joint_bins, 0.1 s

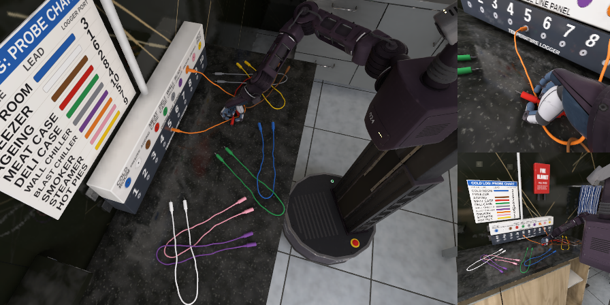R joints 84 65 -115 105 -149 31 -75, 524 -247 -1, 14 40 -90, 95 -31 1, 13, tips 14 22 90, 15 57 90, 5 36 62, -8 34 56, -18 33 50. Torso joints 734. Base. Camera 609 410 903, -5 -49 -87, -99 15 -3

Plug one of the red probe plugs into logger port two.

129 128 127 127 131 127 126 40 128 128 128 128 128 128 128 128 128 128 128 128 128 128 128 128 128 128 128
